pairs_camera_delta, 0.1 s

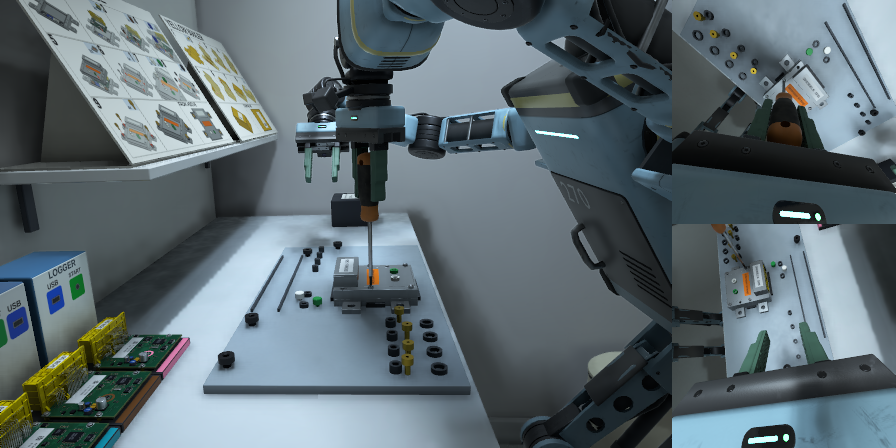R -30 -99 966, -2 88 -47, -100 1 7, 42. L 50 -49 704, 3 97 23, -51 -18 84, 33. Base. Camera 308, -4 -97 -23

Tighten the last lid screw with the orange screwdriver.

R: position x=+0 y=+0 z=+0 | L: position x=+0 y=+6 z=+1 rotation rx=+0.1 ry=-3.5 rz=-0.9 grip=-32 | base forward=+0 left=+0 turn_left=+0.0
